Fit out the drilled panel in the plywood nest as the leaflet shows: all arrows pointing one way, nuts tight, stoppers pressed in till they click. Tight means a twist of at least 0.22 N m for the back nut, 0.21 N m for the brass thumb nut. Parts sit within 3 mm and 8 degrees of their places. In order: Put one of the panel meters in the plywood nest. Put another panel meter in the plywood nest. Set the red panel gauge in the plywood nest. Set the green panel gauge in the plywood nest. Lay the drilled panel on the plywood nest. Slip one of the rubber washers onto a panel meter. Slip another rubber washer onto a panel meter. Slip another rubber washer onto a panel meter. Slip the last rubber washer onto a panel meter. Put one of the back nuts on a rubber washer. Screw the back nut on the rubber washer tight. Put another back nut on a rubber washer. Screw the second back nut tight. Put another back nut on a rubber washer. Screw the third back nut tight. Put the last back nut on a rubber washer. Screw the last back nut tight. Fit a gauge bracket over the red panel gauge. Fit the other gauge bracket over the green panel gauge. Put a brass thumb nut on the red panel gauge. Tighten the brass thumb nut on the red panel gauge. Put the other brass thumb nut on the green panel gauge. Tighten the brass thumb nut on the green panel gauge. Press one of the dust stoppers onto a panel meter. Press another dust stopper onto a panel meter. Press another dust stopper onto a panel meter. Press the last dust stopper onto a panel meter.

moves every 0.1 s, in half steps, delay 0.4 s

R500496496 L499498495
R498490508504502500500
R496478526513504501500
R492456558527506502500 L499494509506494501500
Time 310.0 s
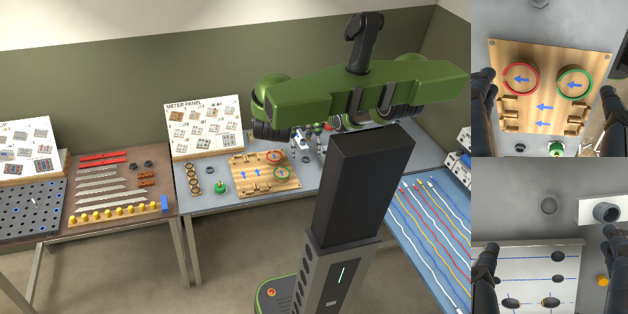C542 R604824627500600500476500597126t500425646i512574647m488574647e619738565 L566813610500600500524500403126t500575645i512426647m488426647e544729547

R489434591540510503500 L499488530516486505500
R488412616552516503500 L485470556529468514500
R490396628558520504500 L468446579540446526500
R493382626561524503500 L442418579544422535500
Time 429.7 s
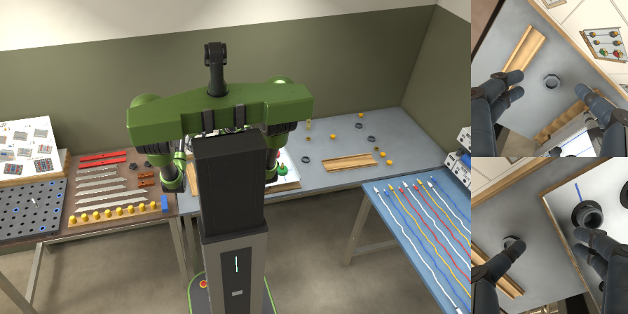C542 R481827616501600500599499488059t500461645i512538647m488538646e528787534 L440816617501600500565499576064t500541645i512460646m488460646e428784521

R466524483501488503500 L336478452499460502500
L339476443499460502500
L342476433499460502500
L346476426499460502500
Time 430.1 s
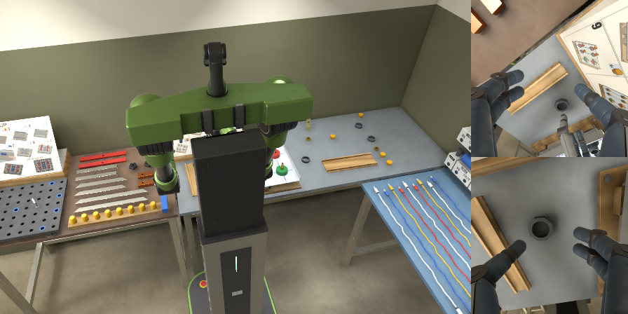C542 R461834609501600500599499510059t500461645i512538647m488538646e522786537 L412812614501600500547499588064t500541645i512460646m488460646e422785519

L350478416499458502500
L355478408499458502500
L361476397499458502500
L368476390499458502500
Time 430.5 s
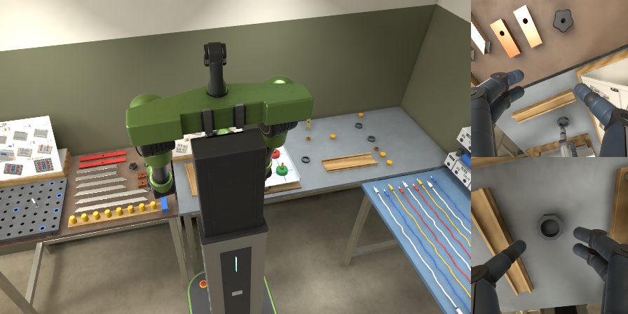C542 R458836608500600500599500514059t500461645i512538647m488538646e521786537 L386809606501600500526499597064t500541645i512460646m488460646e416785516

L374476382499458502500
L380476376499458502500
L389478370499458502500
L397476363499458502500
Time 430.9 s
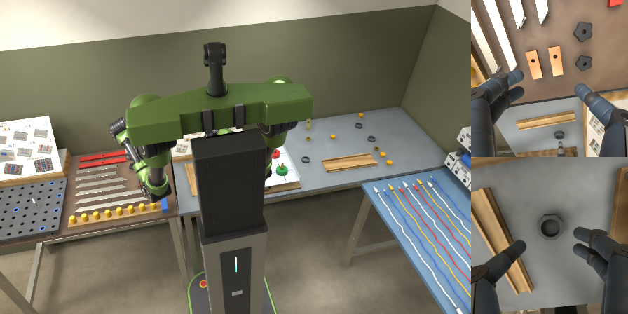C542 R458836608500600500599500514059t500461645i512538647m488538646e521786537 L363805591501600501503499600064t500541645i512460646m488460646e411785512

L406478357499458502500
L414476350499456502500
L424476344497456501500
L434476340497456501500
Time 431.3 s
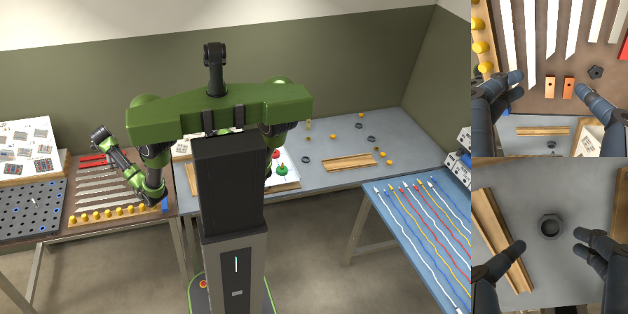C542 R458836608500600500599500514059t500461645i512538647m488538646e521786537 L343802572501600501480499598064t500541645i512460646m488460646e407786507

L445476338497456501500
L454476334499454502500
L465476331497454501500
L476476328497454501500
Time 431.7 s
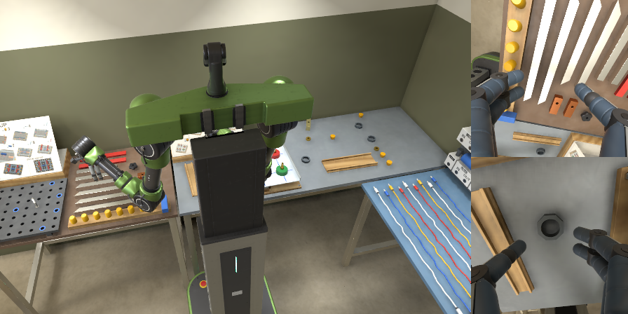C542 R458836608500600500599500514059t500461645i512538647m488538646e521786537 L329799548501600501458499591064t500541645i512460646m488460646e405786501

L486476327497454501500
L496476329497454501500
L507478342498456499500
L512482361498462499500
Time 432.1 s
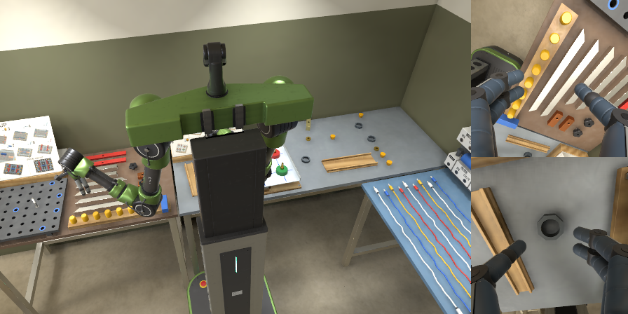C542 R458836608500600500599500514059t500461645i512538647m488538646e521785537 L321795522500600501436499577064t500541645i512460646m488460646e404786495

L514486392498470499500
L512488424497480501500
L509492457497488501500
hold
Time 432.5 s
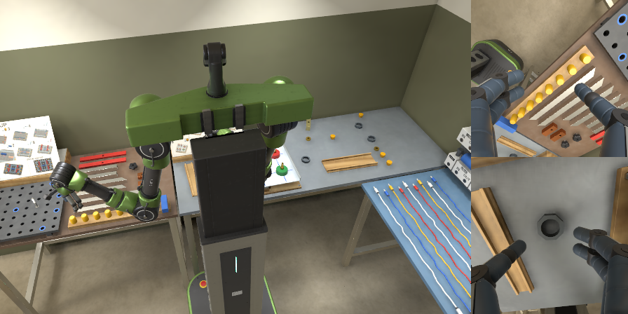C542 R458836608500600500599500514059t500461645i512538647m488538646e521785537 L320792496500600501419500559064t500541645i512460646m488460646e404787489

hold
hold
hold
hold
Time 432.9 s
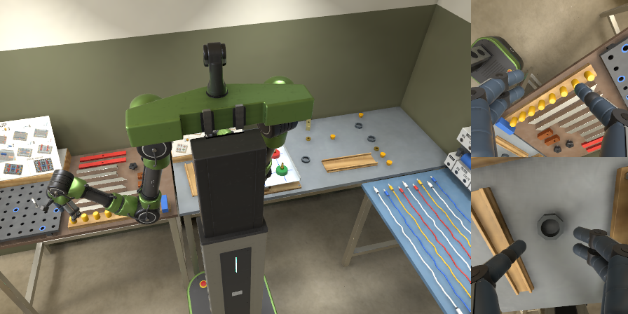C542 R458836608500600500599500514059t500461645i512538647m488538646e521785537 L322790484500600500413500550064t500541645i512460646m488460646e405787486

hold
R504500498 L504498498
R505500499 L505498499
hold
hold
R503500499
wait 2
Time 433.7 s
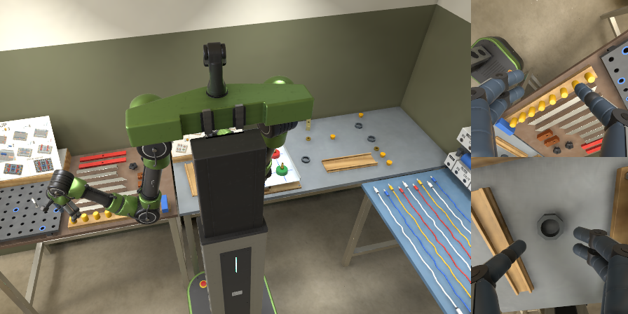C542 R458836608500600500599500514059t500461645i512538647m488538646e521786537 L322790484500600500413500549064t500541645i512460646m488460646e405787486

R501516498500504500500
R501536498500506500500
R502560497500508500500
R504574498
R504568498500504500500
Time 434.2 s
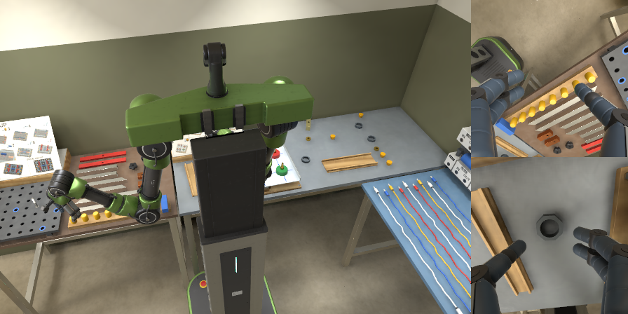C542 R459836608500600500599500514059t500461645i512538647m488538646e521786537 L322790484500600500413500549064t500541645i512460646m488460646e405787486

R504554498
R503532499
hold
hold
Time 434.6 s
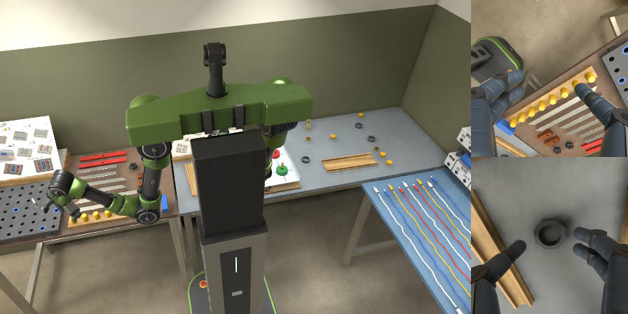C542 R459846608501600500599499511059t500461645i512538647m488538646e521786536 L322790484500600500413500549064t500541645i512460646m488460646e405787486

hold
hold
Rt500508500i500492500m500492500
Rt500504500i500497500m500497500
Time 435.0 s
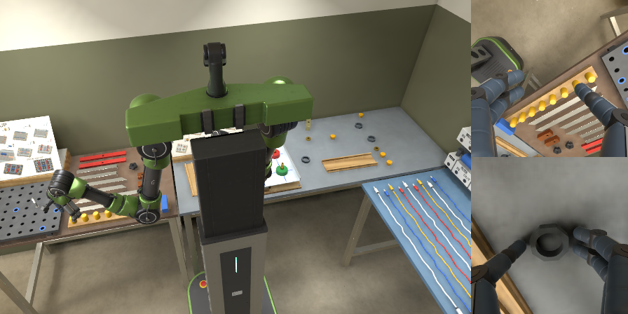C542 R459851608501600500600499510059t500461645i512538647m488538646e521786537 L322790484500600500413500549064t500541645i512460646m488460646e405787486

Rt500516497i500488498m500488498
Rt500528491i500478495m500478495
Rt500534486i500472492m500472492
Rt500530487
R501490498t500529488m500473492
R501476498t500528490m500474493
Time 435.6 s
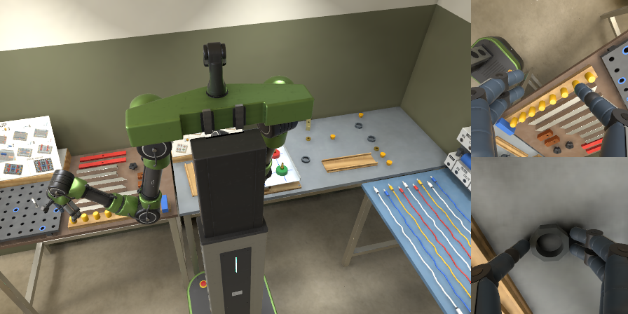C542 R459851608501600500600500510046t500468645i512532646m488532646e521786537 L322790484500600500413500549064t500541645i512460646m488460646e405787486

R501450498t500527490i500476493m500475493
R503420499t500526491
R514396499499504502500t500525491i500478494m500476493
R536384502499510502500m500477493
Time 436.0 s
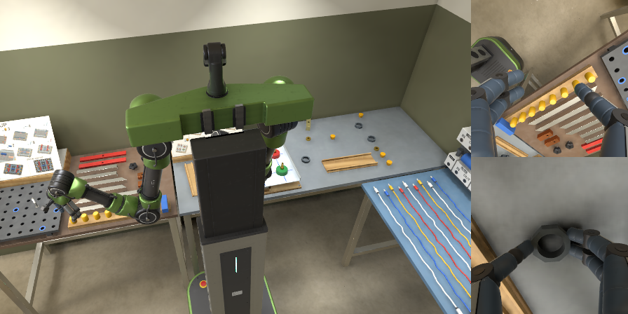C542 R459851608501600500600499510040t500473643i512530646m488530646e521786537 L322790484500600500413500549064t500541645i512460646m488460646e405787486

R569398505500518500500t500524492
R606430513500528500500i500479494m500478494
R634460516498538499500
R649476518498542499500t500523492
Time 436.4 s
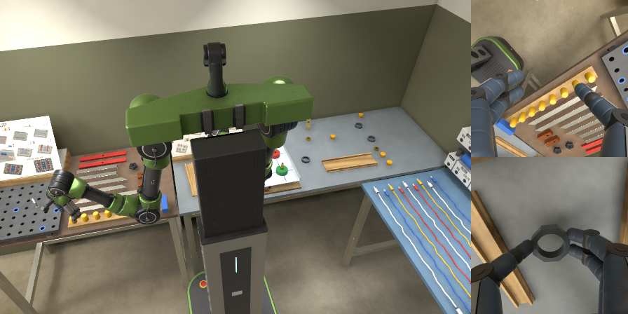C542 R459841608500600500600500510040t500472644i512529646m488530646e521786536 L322790484500600500413500549064t500541645i512460646m488460646e405787486

R648484517500542500500
R634490516500538500500
R609500513501530498500
R574512509499520497500
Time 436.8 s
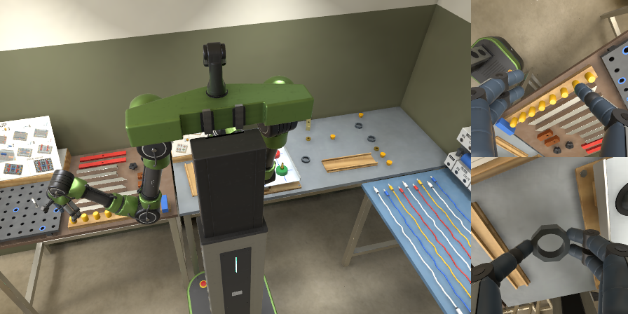C542 R472828610500600500600500496040t500472644i512529646m488530646e526787532 L322790484500600500413500549064t500541645i512460646m488460646e405787486

R542514504t500523493i500480495m500479494
R521512500
R510506499500502500500
hold
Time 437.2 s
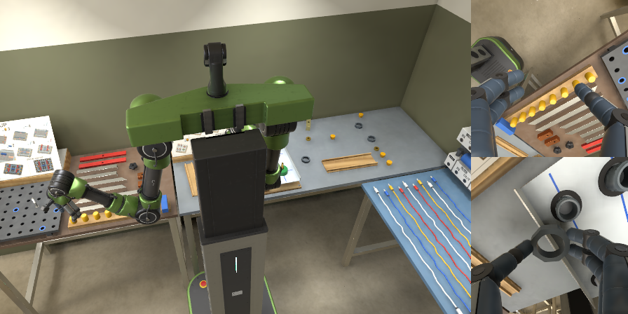C542 R492826612499600500597501477040t500472644i512529646m488530646e532789527 L322790484500600500413500549064t500541645i512460646m488460646e405787486

hold
Rt500522493i500481495
Rm500480494
R502500504501500498500
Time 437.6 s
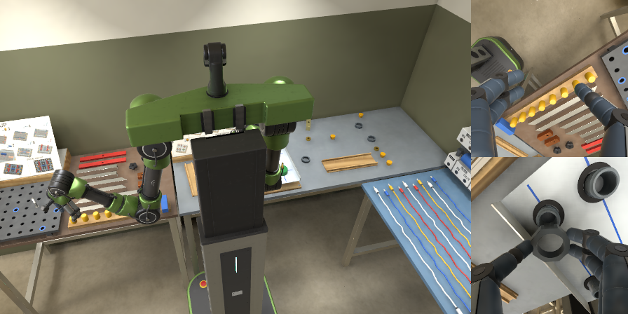C542 R499828613500600499596500471040t500472644i512529646m488530646e533789525 L322790484500600500413500549064t500541645i512460646m488460646e405787486

R502500508
R504502514
R504502514
R505504515499500497500
R505502515
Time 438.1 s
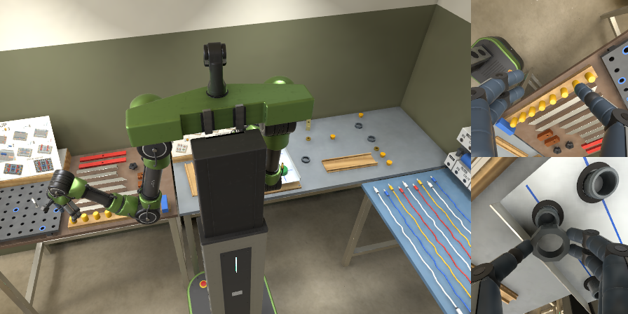C542 R499828614500600500596500471040t500472644i512529646m488530646e533789525 L322790484500600500413500549064t500541645i512460646m488460646e405787486

R505502515
R505502512
R505502512499500497500
R505502512
